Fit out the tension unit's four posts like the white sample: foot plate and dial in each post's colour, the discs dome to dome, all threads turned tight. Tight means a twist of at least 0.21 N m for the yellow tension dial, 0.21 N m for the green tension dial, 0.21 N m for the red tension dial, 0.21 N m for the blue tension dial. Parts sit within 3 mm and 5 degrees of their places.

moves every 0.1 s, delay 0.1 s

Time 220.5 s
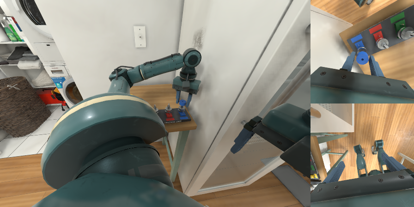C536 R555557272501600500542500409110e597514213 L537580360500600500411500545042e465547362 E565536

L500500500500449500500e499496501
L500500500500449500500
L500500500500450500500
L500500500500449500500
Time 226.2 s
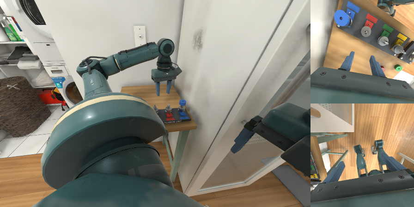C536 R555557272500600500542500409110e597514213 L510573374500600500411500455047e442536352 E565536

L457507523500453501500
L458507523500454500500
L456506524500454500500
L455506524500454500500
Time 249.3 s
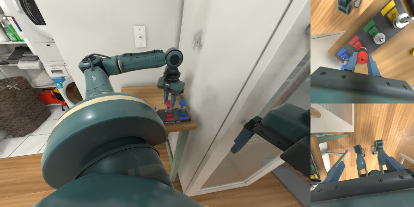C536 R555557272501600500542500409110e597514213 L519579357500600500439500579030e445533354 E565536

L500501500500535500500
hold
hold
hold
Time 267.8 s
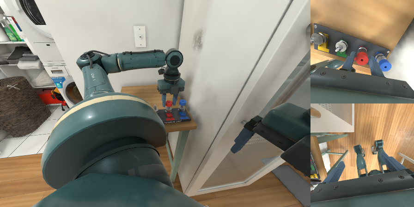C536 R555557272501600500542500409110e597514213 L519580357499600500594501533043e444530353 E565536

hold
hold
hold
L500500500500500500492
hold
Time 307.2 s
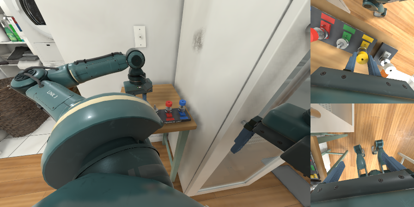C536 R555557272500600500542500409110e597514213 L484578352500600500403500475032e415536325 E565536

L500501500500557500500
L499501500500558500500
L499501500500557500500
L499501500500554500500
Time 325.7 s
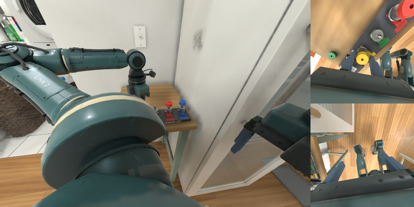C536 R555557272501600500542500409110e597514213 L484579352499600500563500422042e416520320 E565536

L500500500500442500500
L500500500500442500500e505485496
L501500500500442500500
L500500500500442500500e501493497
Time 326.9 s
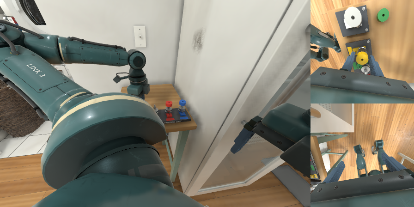C536 R555557272501600500542500409110e597514213 L484579352500600500527501596042e419510317 E565536

L500500500500500500492
hold
L500500500500500500492
L500501500500501500492
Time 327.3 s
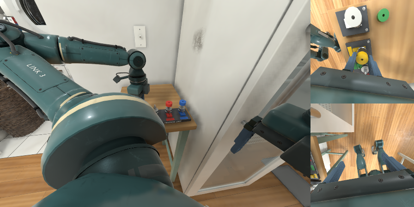C536 R555557272501600500542500409110e597514213 L484579352500600500526501596034e419510317 E565536

hold
L500501500500500500492
L500501500500504500500
L500501500500523500500e496511503
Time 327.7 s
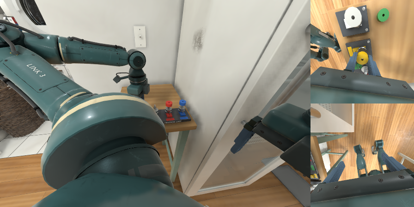C536 R555557272501600500542500409110e597514213 L484579352500600499527501596030e419510317 E565536

L500501500500544500500
L500501500500555500500
L500501500500558500500
L500501500500558500500
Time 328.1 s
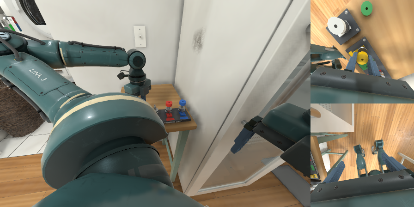C536 R555557272500600500542500409110e597514213 L484579352500600500571501570030e418515319 E565536

L500501500500558500500e496518505
L500501500500558500500
L500501500500557500500
L500501500500558500500
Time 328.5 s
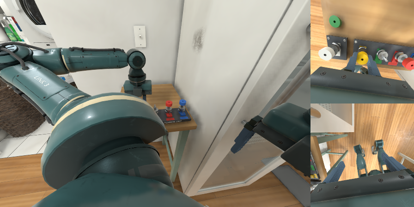C536 R555557272501600500542500409110e597514213 L484579352500600500600500495030e416521321 E565536

L500501500500558500500e498514504
L500501500500558500500
L500501500500557500500
L500501500500558500500e498513503
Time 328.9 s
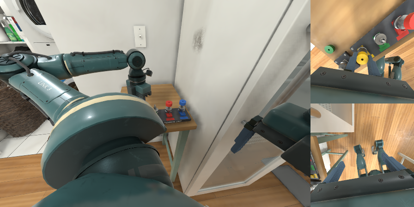C536 R555557272501600500542500409110e597514213 L484579352500600500564500423030e415526322 E565536

L500501500499558500500
L500501500499558500500
L500501500500558500500e500511503
L500501500500557500500
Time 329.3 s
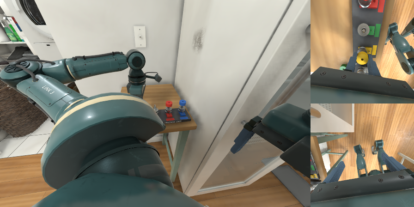C536 R555557272501600500542500409110e597514213 L484579352500600500486500401030e415531323 E565536

L500501500500558500500
L500501500500558500500e500509502
L500501500500558500500
L500501500500558500500e501511503
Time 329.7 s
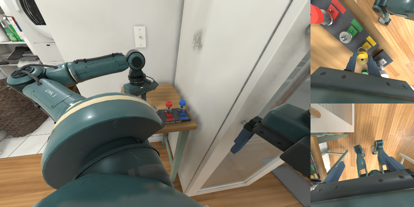C536 R555557272501600500542500409110e597514213 L484579352500600500417500444030e415535325 E565536

L499501500500558500500
L499501500500558500500e498497497
L499501499500555500500
L499501499500536500500
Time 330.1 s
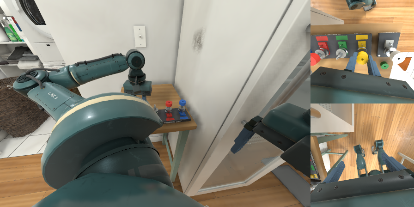C536 R555557272500600500542500409110e597514213 L484579352500600500402500522030e415537325 E565536

hold
hold
hold
L499501500499502500511
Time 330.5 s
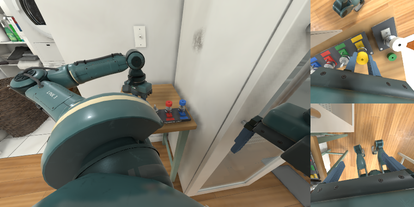C536 R555557272500600500542500409110e597514213 L484579352500600500413500550031e415537325 E565536

hold
hold
hold
hold
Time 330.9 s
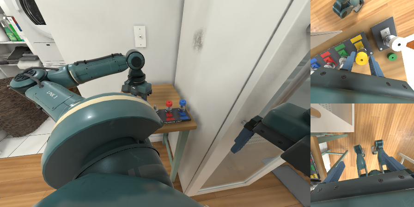C536 R555557272501600500542500409110e597514213 L484579352500600499414500552042e415537325 E565536

hold
L500490500
L498480501500498500500e501491500
L490478506500489500500e499484493
L481484512500478501504
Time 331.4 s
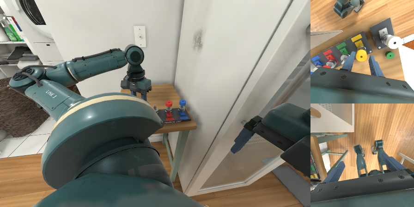C536 R555557272501600500542499409110e597514213 L484574352500600499413500549042e415536325 E565536

L476492515500466500500
L475499516500458500500
L474504516500453500500
L475506516500452501500
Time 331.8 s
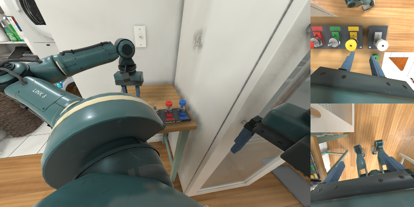C536 R555557272501600500542500409110e597514213 L474572359500600499400500500046e413530318 E565536

L476509515500453501500e497492488
L477511515501454501500e497494489
L477517515501458500500e497498490
L478523514500466500500
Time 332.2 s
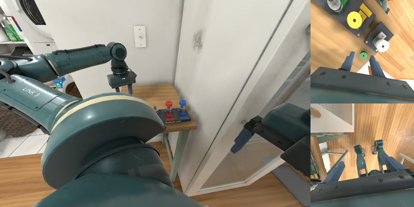C536 R555557272501600500542500409110e597514213 L463576365500600500422500437046e411527312 E565536

L485526510500480500500
L492524505
L497515502
hold
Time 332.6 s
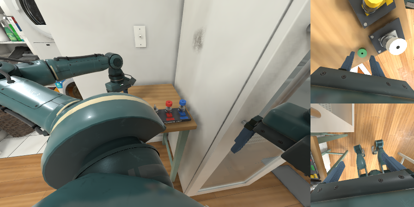C536 R555557272500600500542500409110e597514213 L458586369500600499440500420046e410527311 E565536

hold
hold
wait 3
L500509500
L499517500
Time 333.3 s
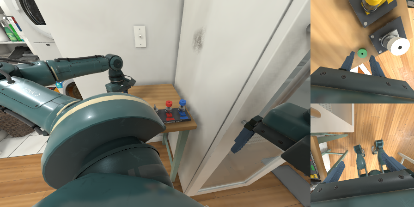C536 R555557272501600500542500409110e597514213 L458586369500600500440500420046e410527311 E565536

L500521500
L500518500
L500511500
hold
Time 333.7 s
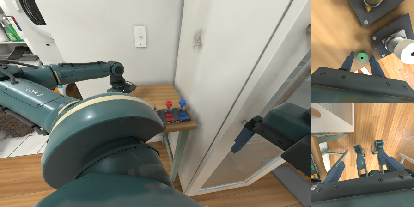C536 R555557272501600500542500409110e597514213 L458594369500600500440500420046e410529311 E565536

hold
L500500500500500500492
hold
L500500500500500500492
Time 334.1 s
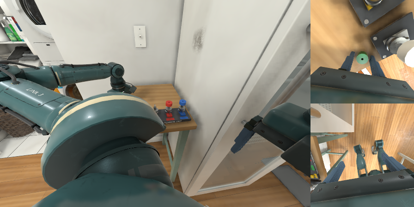C536 R555557272501600500542500409110e597514213 L458595369500600500439500420042e410529311 E565536

L500500500500500500492
L500500500500500500492
hold
L500500500500500500492
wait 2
L500491500
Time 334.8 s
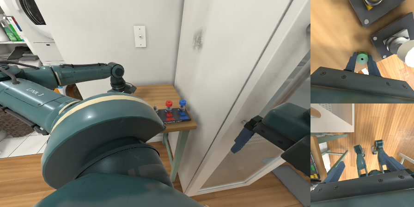C536 R555557272501600500542500409110e597514213 L458595369500600500440500420031e410529311 E565536

L500479500500498500500
L500465500500490500500e500493497
L501457499500480500500e501490497
L506457497500472500500e503487500
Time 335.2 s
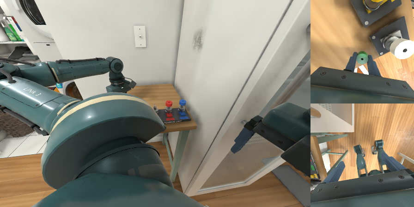C536 R555557272501600500542499409110e597514213 L458587369500600500444500417031e410527310 E565536

L513464495499467500500
L524476493499462500500
L534487490500459500500
L540495487500457500500
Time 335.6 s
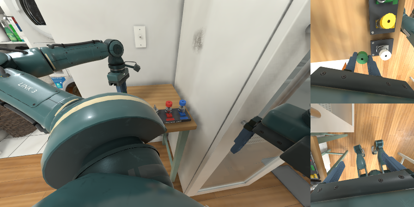C536 R555557272501600500542499409110e597514213 L463572367500600500487500401031e412521312 E565536

L542498487500456499500
L544500486500455499500
L545501486500456499500
L547504485500463499500
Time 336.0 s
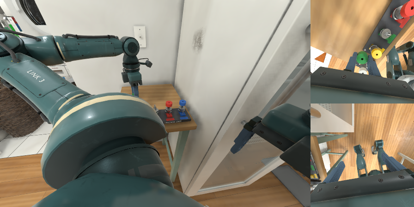C536 R555557272501600500542499409110e597514213 L480570362499600500548501412031e418513319 E565536

L546506486499472499500
L538506488499484499500
L526505492
L514503496
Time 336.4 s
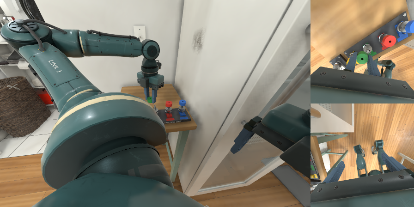C536 R555557272501600500542499409110e597514213 L498572356499600499579500439031e428510331 E565536

hold
hold
hold
hold
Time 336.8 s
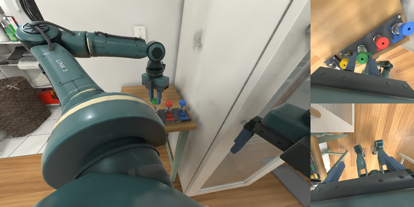C536 R554557272501600500542500409110e597514213 L502573355500600500580500440031e430510333 E565536

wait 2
L500502500
L500503499
L500504499
L500504500
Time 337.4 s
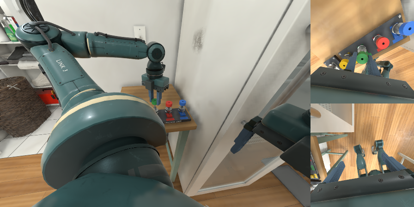C536 R555557272501600500542500409110e597514213 L502574354500600500580500440031e430510333 E565536

L500504500
L500504500
L500504500
L500505500
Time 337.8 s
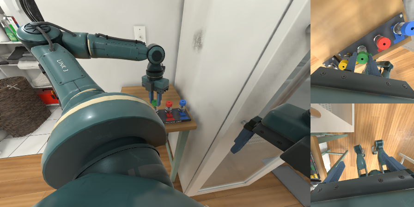C536 R555557272501600500542500409110e597514213 L502576354500600500580500440031e430510334 E565536

L500504500500499500500
L500501500
hold
hold
L500503500
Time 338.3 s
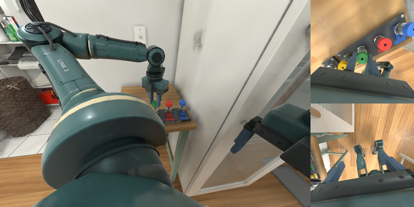C536 R555557272501600500542500409110e597514213 L502577355500600500580500440031e430510334 E565536

L500505500
L500504500
hold
hold
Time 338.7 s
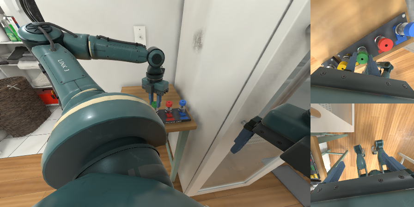C536 R555557272501600500542500409110e597514213 L502578355500600500580500440030e430511334 E565536

L500502500500523500500
L500502500500546500500
L500502500500557500500
L500502500500558500500
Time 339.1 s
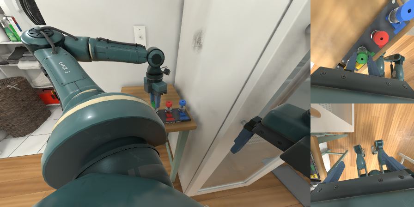C536 R555557272501600500542500409110e597514213 L502578355500600500550500413030e430513335 E565536

L500502500500558500500
L500502500500558500500
L500502500500557500500
L500502500500558500500
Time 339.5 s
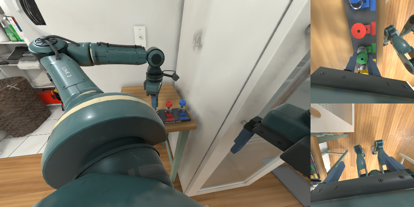C536 R555557272501600500542500409110e597514213 L502578355500600500471500404030e429518337 E565536

L500502500500558500500
L500502500500558500500
L500502500500557500500e498511503
L500502500500557500500
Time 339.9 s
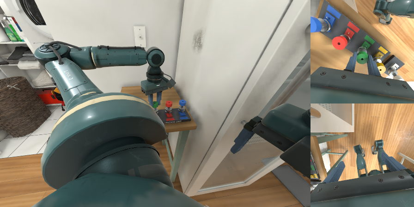C536 R555557272501600500542500409110e597514213 L502578355500600500410499457030e428522338 E565536

L500502500500558500500
L500502500500558499500
L500502500500558499500
L500502500500558500500
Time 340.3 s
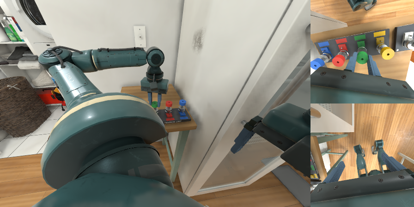C536 R555557272501600500542500409110e597514213 L502578354500600500407500536030e428525339 E565536

L500502500500558500500
L500502500500554500500
L500502500500535500500
hold
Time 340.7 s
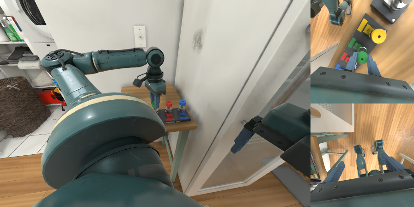C536 R555557272501600500542500409110e597514213 L502578355500600500458500591030e428527340 E565536

L500502500500503500500
hold
hold
L500502500500500500512
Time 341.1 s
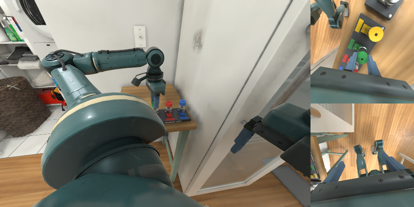C536 R555557272501600500542500409110e597514213 L502578355500600500463500593030e428528340 E565536

hold
hold
hold
L500500500500497500500e500503501
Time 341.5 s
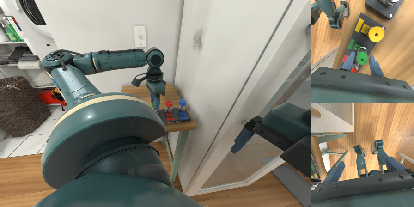C536 R555557272501600500542500409110e597514213 L502578354500600500463500593042e428528340 E565536

L500500500500477500500e500501500
L500500500500456500500
L500500500500445500500
L500500500500443500500
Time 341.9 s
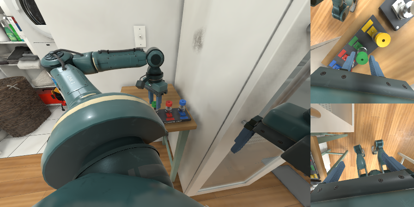C536 R555557272501600500542500409110e597514213 L502578354500600500429500570042e428527339 E565536

L500500500500442500500
L500500500500442500500e501495499
L500500500500443500500
L501500500500443500500
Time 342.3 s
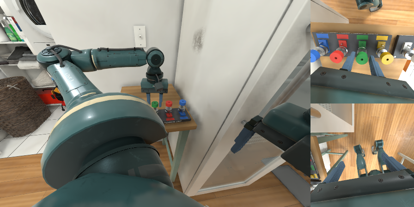C536 R555557272501600500542500409110e597514213 L501578354500600500400500495042e428524339 E565536

L500500500500442500500
L500500500500442500500
L500500500500443500500e501493498
L500500500500443500500
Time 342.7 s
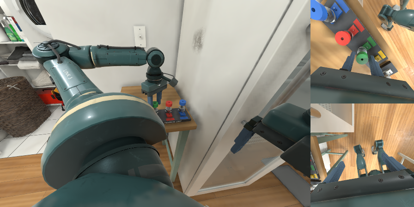C536 R555557272501600500542499409110e597514213 L502578354500600500436500423042e428521337 E565536

L500500500500442500500
L500500500500442500500
L500500500500443500500
L500500500500443500500
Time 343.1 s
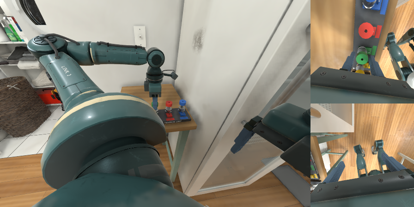C536 R555557272501600500542499409110e597514213 L502578354500600500514500401042e429517336 E565536

L500500500500443500500
L501500500500443499500e502490496
L501500500500443499500
L500500500500443500500
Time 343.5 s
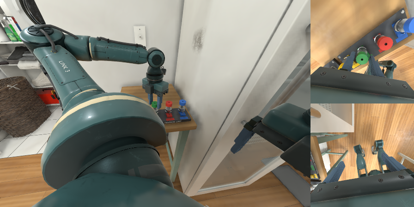C536 R555557272501600500542499409110e597514213 L502578355500600500582500443042e430512335 E565536

L500500500500443500500
L500500500500442500500
L500500500500442500500
L500500500500443500500
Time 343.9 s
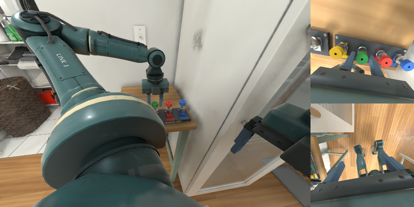C536 R555557272501600500542499409110e597514213 L502578354499600500598501522042e432505332 E565536

L501500500500443499500
L501499500500443499500e508484492
L500500500500442500500e504492496
L500500500500446500500
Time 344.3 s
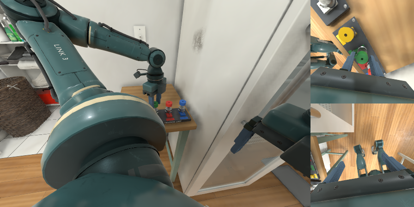C536 R555557272501600500542499409110e597514213 L502578354500600500550500587042e436498329 E565536

L500500500500466500500
L500500500500487500500
L500500500
hold
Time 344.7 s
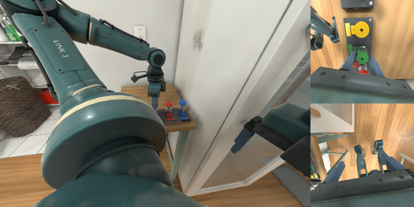C536 R555557272501600500542500409110e597514213 L502578355500600500511500599042e437495328 E565536

L500500500500500500492
hold
hold
L500500500500501500492
